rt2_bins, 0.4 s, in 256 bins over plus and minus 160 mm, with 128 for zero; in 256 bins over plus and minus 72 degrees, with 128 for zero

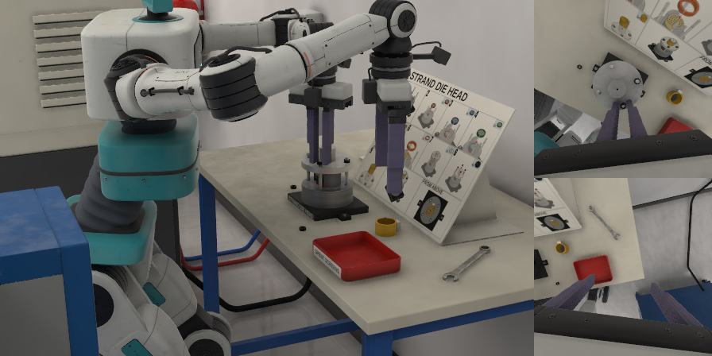R 479 -345 225, 0 0 -100, 0 -100 0, 128. L 395 50 127, 0 0 -100, 85 -53 0, 19. Base. Camera 255 -1767 706, 1 95 -32, 100 -2 -2

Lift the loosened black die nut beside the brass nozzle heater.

0 128 128 128 128 128 128 0 128 128 128 128 128 40 217 128 128 128
